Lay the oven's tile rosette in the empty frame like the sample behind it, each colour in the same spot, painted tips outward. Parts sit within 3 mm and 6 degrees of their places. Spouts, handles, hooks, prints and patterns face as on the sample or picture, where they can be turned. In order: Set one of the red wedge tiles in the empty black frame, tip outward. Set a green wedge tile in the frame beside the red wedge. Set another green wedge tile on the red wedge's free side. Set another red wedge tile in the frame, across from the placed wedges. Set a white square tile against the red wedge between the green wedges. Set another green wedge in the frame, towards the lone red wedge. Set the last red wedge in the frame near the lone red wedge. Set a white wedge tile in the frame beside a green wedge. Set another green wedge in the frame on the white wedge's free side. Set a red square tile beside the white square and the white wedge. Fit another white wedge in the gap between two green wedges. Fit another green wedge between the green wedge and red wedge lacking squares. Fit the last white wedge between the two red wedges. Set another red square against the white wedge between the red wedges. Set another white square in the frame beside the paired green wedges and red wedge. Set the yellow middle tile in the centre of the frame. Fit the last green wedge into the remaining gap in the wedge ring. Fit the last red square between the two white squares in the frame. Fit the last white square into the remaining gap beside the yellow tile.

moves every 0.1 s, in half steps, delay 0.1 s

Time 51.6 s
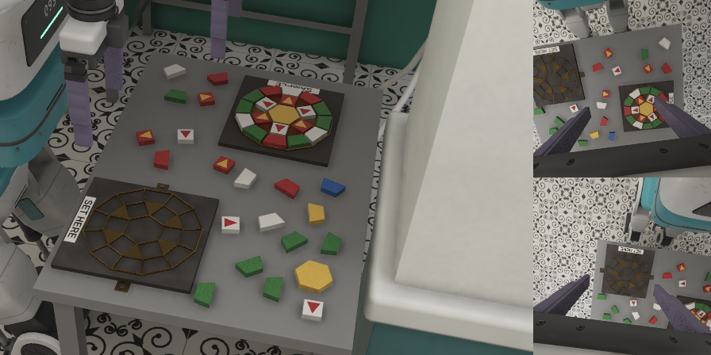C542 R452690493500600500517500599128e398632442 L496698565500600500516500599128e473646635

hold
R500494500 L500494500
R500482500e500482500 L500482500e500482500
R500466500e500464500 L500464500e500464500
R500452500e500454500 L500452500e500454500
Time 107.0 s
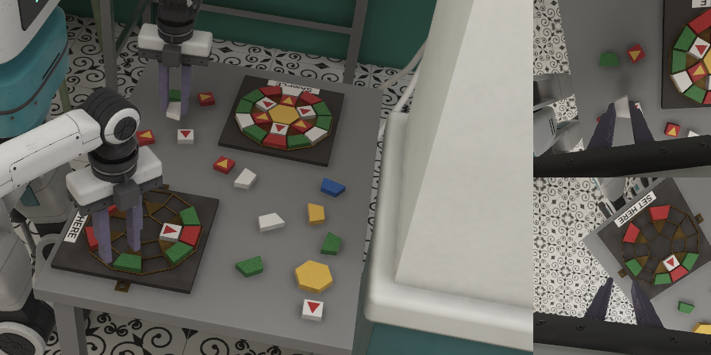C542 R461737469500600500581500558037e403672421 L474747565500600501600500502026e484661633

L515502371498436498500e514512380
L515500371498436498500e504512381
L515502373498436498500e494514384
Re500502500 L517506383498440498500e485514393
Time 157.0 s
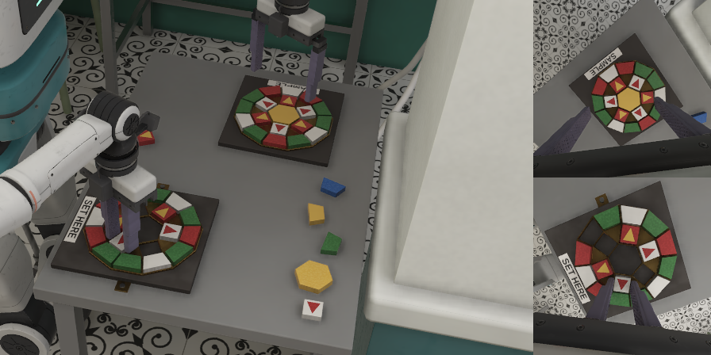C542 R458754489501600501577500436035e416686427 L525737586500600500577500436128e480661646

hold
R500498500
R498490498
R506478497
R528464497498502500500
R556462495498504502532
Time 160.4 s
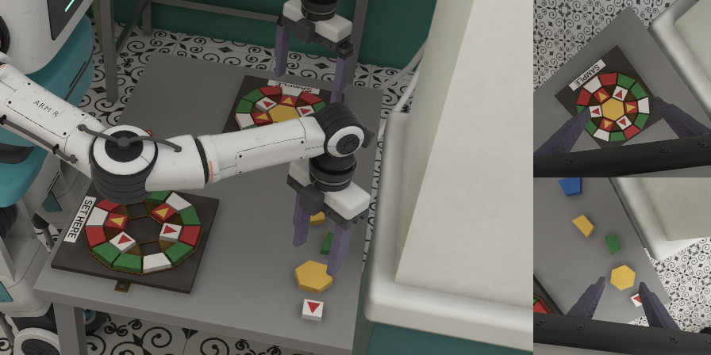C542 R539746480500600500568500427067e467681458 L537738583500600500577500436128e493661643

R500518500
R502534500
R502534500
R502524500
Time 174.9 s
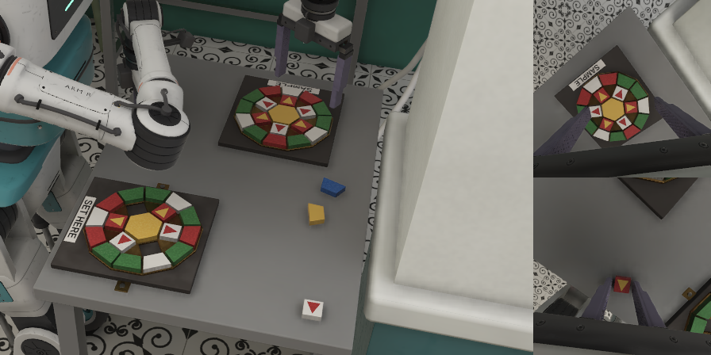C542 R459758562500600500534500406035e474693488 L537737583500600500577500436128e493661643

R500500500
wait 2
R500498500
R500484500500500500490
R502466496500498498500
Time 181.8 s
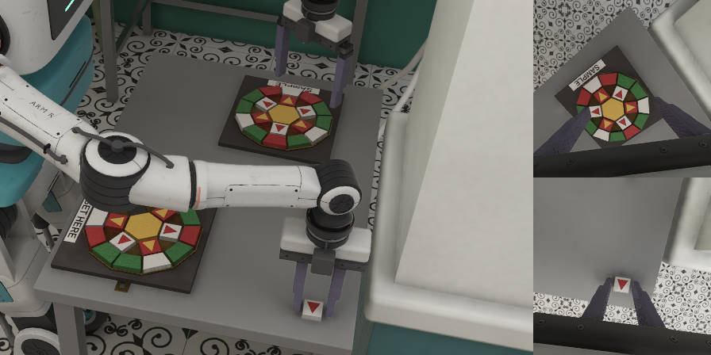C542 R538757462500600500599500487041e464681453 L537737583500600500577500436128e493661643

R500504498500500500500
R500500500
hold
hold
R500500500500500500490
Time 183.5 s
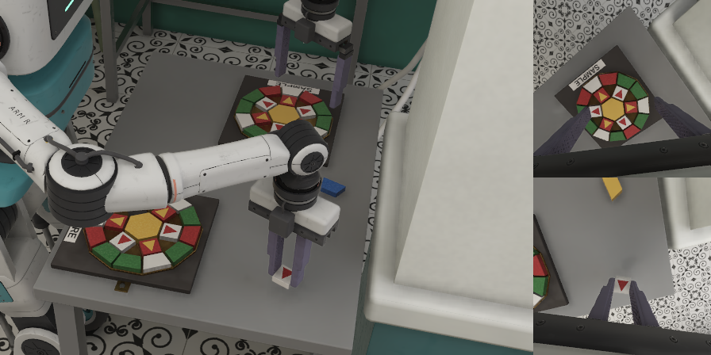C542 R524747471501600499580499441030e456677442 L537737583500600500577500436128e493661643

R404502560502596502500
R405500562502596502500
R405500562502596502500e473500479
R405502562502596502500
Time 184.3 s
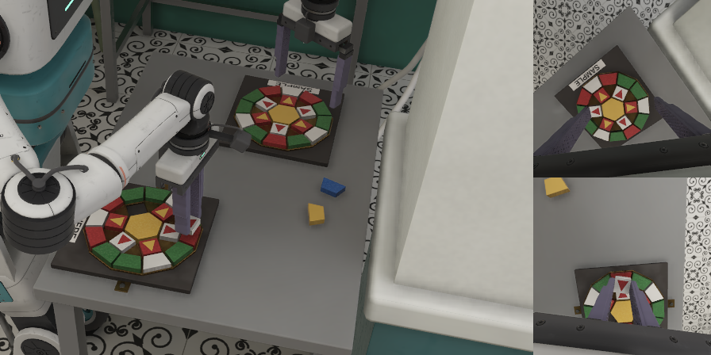C542 R483747497501600499454500411030e444680432 L537737583500600500577500436128e493661643

R416508554502584502500
R425510547500576502500e518516516
R444512537500558502500
R463514525502540502500
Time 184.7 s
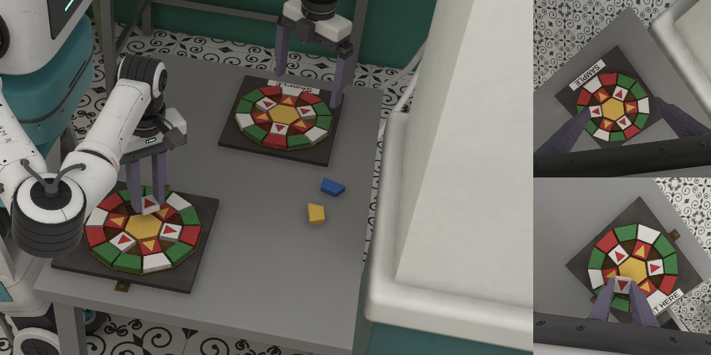C542 R466749508501600499412501453030e446683435 L537737583500600500577500436128e493661643

R479510512502522502500
R493504505500508502500
hold
hold
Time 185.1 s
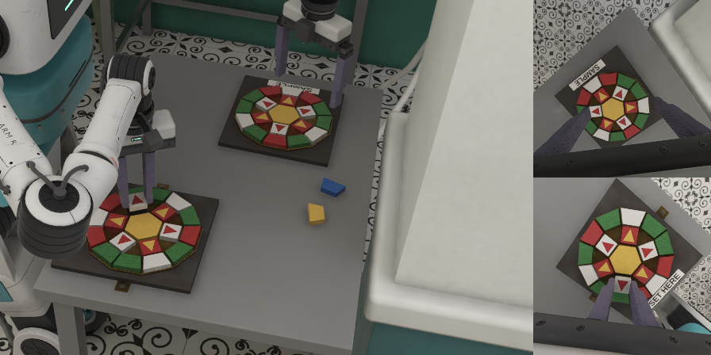C542 R462750510500600500406500465030e448686436 L537737583500600500576500436128e493661643

R500512500
R500522498
R500522500
R502516500
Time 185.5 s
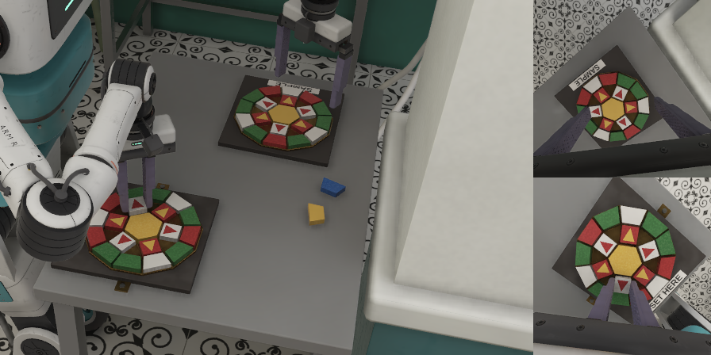C542 R462754510500600500406500465030e447687436 L537737583500600500577500436128e493661643

R500510500
hold
hold
R500500500
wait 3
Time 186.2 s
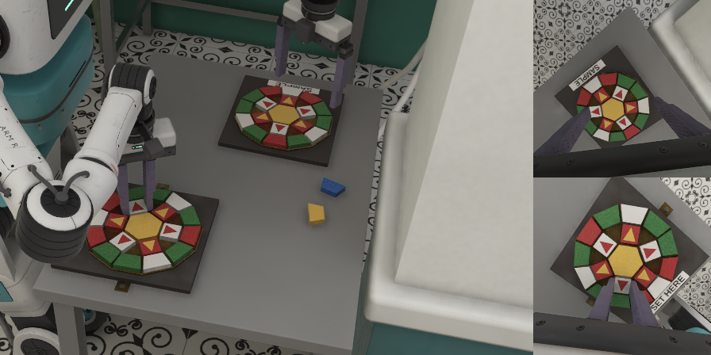C542 R462755510500600500406500465030e447688436 L537737583500600500577500436128e493661643

R500500500500500500510
R500500500500500500505
hold
hold
hold
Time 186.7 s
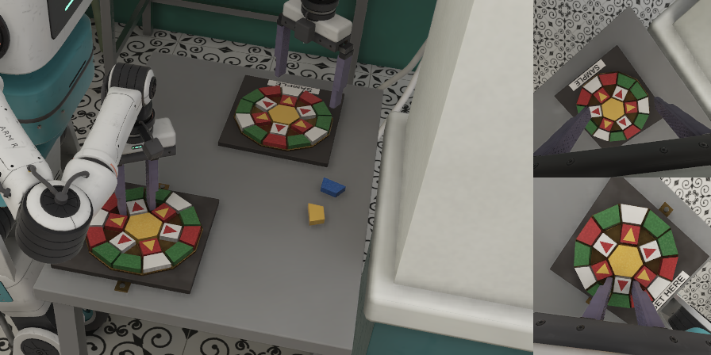C542 R462755510500600500406500465035e447688436 L537737583500600500577500436128e493661643

hold
R500496500
R500486500
R500474496
R498460484
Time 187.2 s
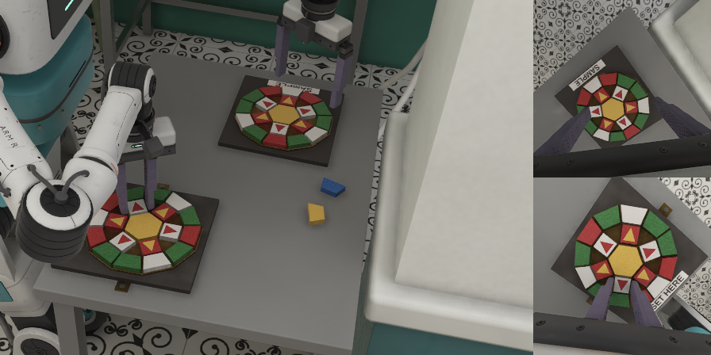C542 R462753510500600500406500465035e447688436 L537737583500600500577500436128e493661643

R496436468500500500540
R492396453500500500540
R490388445500500500540
R488434447500500500540
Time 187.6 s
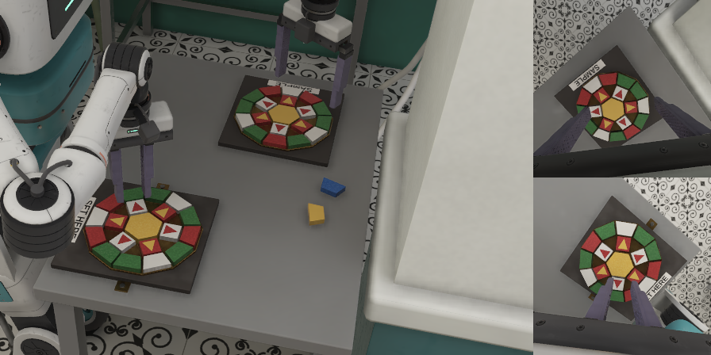C542 R461739504500600500406500465035e443679431 L537737583500600500577500436128e493661643

R491482455498500500540
R494500466498500502540
R498502480500500502540
R499500490500500500540
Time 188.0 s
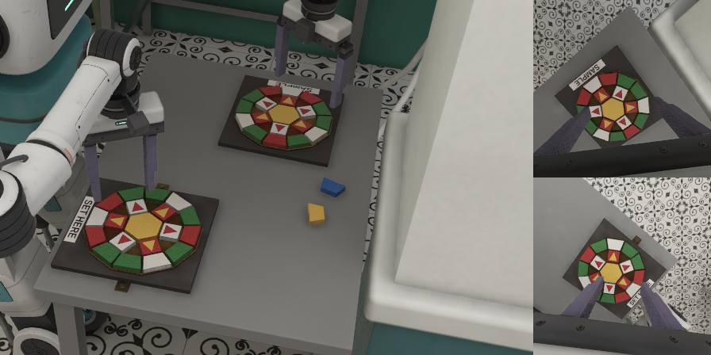C542 R459730494500600500406500465075e432674425 L537737583500600500577500436128e493661643

R500500498500500500540
R500500500498500500532
hold
R500500500500500500500
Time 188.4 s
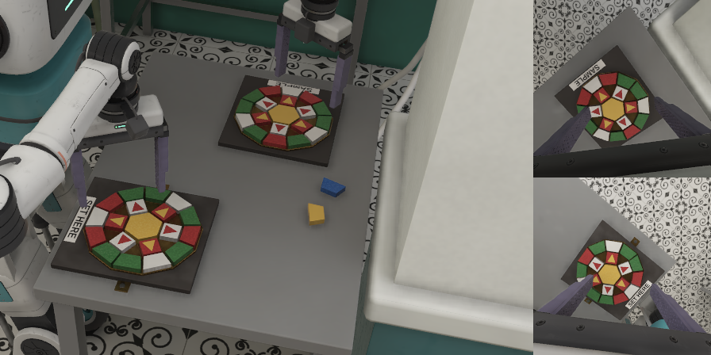C542 R459730493500600500406500465115e431674424 L537737583500600500577500436128e493661643

hold
hold
hold
hold
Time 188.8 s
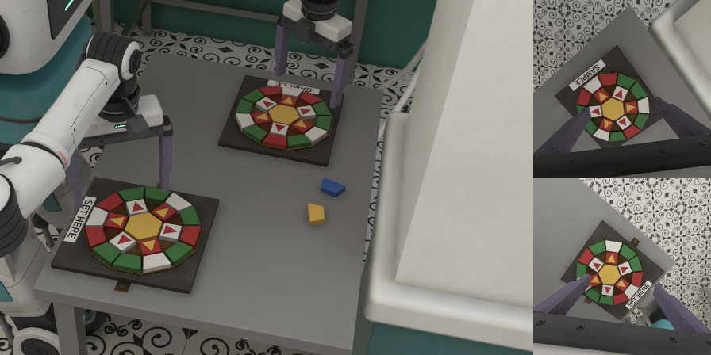C542 R459730493500600500406500465128e431674424 L537737583500600500577500436128e493661643

hold
hold
hold
hold
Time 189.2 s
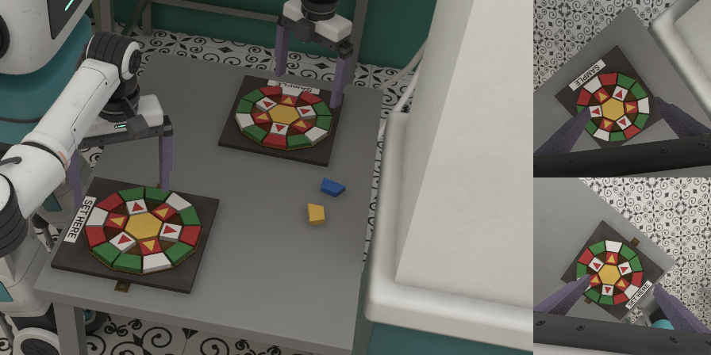C542 R459730493500600500406500465128e431674424 L537737583500600500577500436128e493661643

hold
hold
hold
hold
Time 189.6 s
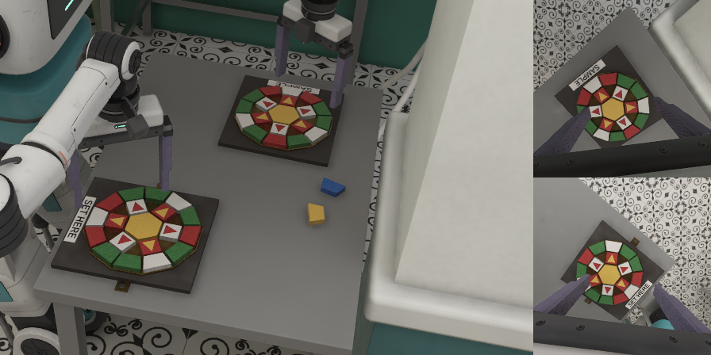C542 R459730493500600500406500465128e431674424 L537737583500600500577500436128e493661643

done
